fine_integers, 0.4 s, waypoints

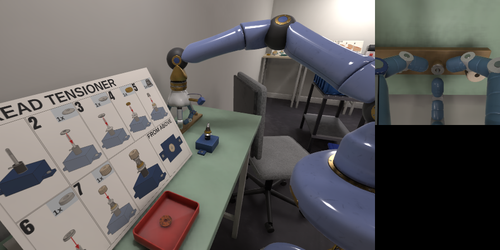R 574 -229 24, 0 0 -100, 74 67 0, 28, tips 0 -22 133, 19 11 132, -19 11 133. Base. Camera 438 436 357, 14 -89 -44, -99 -15 -1
57444,-22905,2384,-12783,-28660,61,2795,0,-2239,13264,1885,1065,13233,-1886,1110,13272,0,0,0

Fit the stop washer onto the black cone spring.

57351,-22879,2376,-12795,-28679,55,1039,0,-1531,13215,1185,715,13233,-1254,742,13177,10,-17,0
